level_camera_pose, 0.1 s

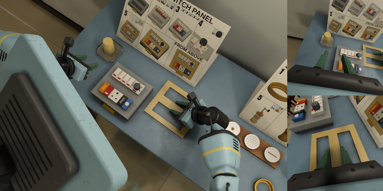R 121 1064 330, -56 71 42, 61 1 79, 33. L -201 888 449, 40 75 53, 80 -1 -60, 43. Base. Camera 1082, -1 94 34, 100 1 0
R530766332444571542561501579033 L450722362540575553580499440043 B500500500

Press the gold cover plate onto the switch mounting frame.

R530766332444571542561501579000
